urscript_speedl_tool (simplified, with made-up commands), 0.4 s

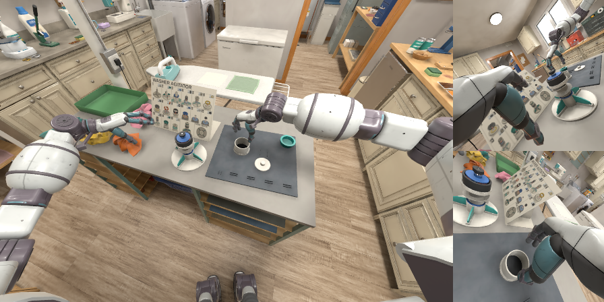R 88 563 547, 0 100 1, -60 -1 80, 76, tips 21 10 153, 34 106 155, 9 107 154. L -413 526 527, 52 80 28, -70 60 -39, 119, tips 21 14 152, 30 -130 154, 6 -130 154. Base. Head -6 52. Camera 701, 0 79 61, 100 0 0

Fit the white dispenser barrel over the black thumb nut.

right: speedl(in_tool([-0.002, 0.000, 0.020, 0.00, 0.00, 0.00]), a=5)
right: rq_move(45)
right: set_thumb([-0.001, -0.016, 0.000])
right: set_index([0.000, 0.019, 0.000])
right: set_middle([0.000, 0.019, 0.000])
left: speedl(in_tool([0.000, 0.000, 0.000, 0.00, 0.00, 0.00]), a=5)
left: rq_move(0)
left: set_thumb([0.000, 0.000, 0.000])
left: set_index([0.000, 0.000, 0.000])
left: set_middle([0.000, 0.000, 0.000])
set_base([0.000, 0.000, 0.000])
set_head([0.00, 0.00])
